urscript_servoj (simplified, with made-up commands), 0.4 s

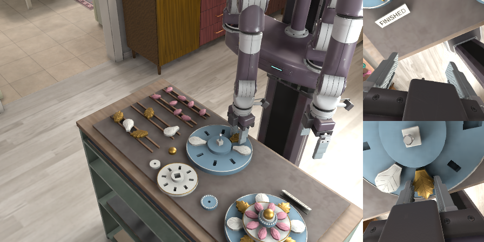R joints -45 48 25 93 -1 14 57, 328 75 915, -1 -1 -100, -21 -98 1, 40. L joints 31 13 32 122 1 14 -67, 293 327 1040, 0 0 -100, -58 -81 0, 94. Torso joints 852. Base. Camera 1132 648 1834, -51 -56 -66, -74 67 0
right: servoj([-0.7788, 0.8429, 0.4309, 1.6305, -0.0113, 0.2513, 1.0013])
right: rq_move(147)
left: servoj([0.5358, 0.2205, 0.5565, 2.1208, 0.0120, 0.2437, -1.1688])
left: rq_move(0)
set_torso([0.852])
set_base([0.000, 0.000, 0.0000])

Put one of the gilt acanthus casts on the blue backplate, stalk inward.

right: servoj([-0.7802, 0.8668, 0.4336, 1.6128, -0.0093, 0.2424, 1.0001])
right: rq_move(160)
left: servoj([0.5369, 0.2230, 0.5549, 2.1172, 0.0128, 0.2474, -1.1708])
set_base([0.000, 0.000, 0.0001])
